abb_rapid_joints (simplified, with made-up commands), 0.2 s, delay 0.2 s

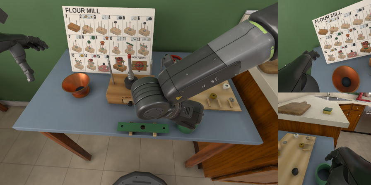R joints 124 9 -118 124 -81 102 39, 372 -129 901, 46 -11 -88, -24 -97 0, 54, tips 15 0 125, 15 95 126, 6 43 74, -10 40 66, -21 39 59. L joints 142 83 -118 119 -98 69 -123, 459 357 1003, 6 -25 -97, -97 -26 0, 96, tips 15 36 107, 21 -130 107, 4 -130 108, -13 -130 105, -31 -125 83. Torso joints 212. Base. Head 4 45. Camera 133 7 1290, 61 4 -79, 6 -100 -1
T_ROB_R: MoveAbsJ [124.3,8.9,-117.9,124.2,-80.6,102.2,39.2], v10, fine, tool0;
T_ROB_R: g_MoveTo 54.1;
T_ROB_R: Set_thumb [15.0,-0.1,125.4];
T_ROB_R: Set_index [15.1,94.6,126.3];
T_ROB_R: Set_middle [6.2,43.4,74.1];
T_ROB_R: Set_ring [-10.0,39.9,65.6];
T_ROB_R: Set_little [-21.4,38.9,59.3];
T_ROB_L: MoveAbsJ [142.5,83.5,-118.0,119.0,-98.4,69.1,-122.7], v10, fine, tool0;
T_ROB_L: g_MoveTo 96.0;
T_ROB_L: Set_thumb [15.2,35.9,106.6];
T_ROB_L: Set_index [20.8,-129.5,106.9];
T_ROB_L: Set_middle [3.8,-130.1,108.2];
T_ROB_L: Set_ring [-12.6,-130.4,104.9];
T_ROB_L: Set_little [-31.0,-125.2,83.2];
Set_torso [211.8];
Set_base [0.0,0.0,0.0];
Set_head [3.6,45.0];

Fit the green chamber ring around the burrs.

T_ROB_R: MoveAbsJ [120.6,10.0,-122.5,126.8,-82.4,100.4,48.2], v100, fine, tool0;
T_ROB_R: g_MoveTo 60.1;
T_ROB_R: Set_thumb [15.0,-4.3,124.7];
T_ROB_R: Set_index [15.0,98.0,124.9];
T_ROB_R: Set_middle [6.2,43.5,75.0];
T_ROB_R: Set_ring [-10.2,40.0,66.4];
T_ROB_R: Set_little [-20.9,38.5,59.4];
T_ROB_L: MoveAbsJ [142.6,83.6,-117.9,119.0,-98.3,69.2,-122.8], v10, fine, tool0;
T_ROB_L: Set_thumb [14.8,35.7,107.4];
T_ROB_L: Set_index [20.8,-129.6,106.9];
T_ROB_L: Set_middle [3.9,-130.1,108.6];
T_ROB_L: Set_ring [-12.7,-130.6,104.8];
T_ROB_L: Set_little [-30.7,-124.7,83.9];
Set_base [0.1,0.1,0.0];
